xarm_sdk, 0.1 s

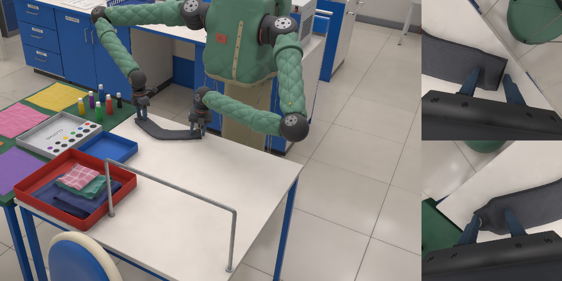R 440 -335 17, 4 11 -99, 37 92 11, 50. L 416 -17 16, 7 -10 -99, -57 81 -12, 48. Base. Camera 2056 918 1242, -74 -39 -56, -49 87 4
right.set_servo_cartesian([440.2, -335.3, 16.8, 173.4, -0.1, 157.9])
right.set_gripper_position(390)
left.set_servo_cartesian([415.5, -17.5, 16.0, -173.1, 0.1, -144.8])
left.set_gripper_position(372)
base.move(0.0, 0.0, 0.0)

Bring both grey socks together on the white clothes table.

right.set_servo_cartesian([440.2, -335.1, 14.6, 173.0, 0.0, 157.9])
right.set_gripper_position(389)
left.set_servo_cartesian([415.2, -18.1, 13.3, -172.9, -0.1, -144.8])
left.set_gripper_position(373)
base.move(-0.2, -0.1, 0.0)
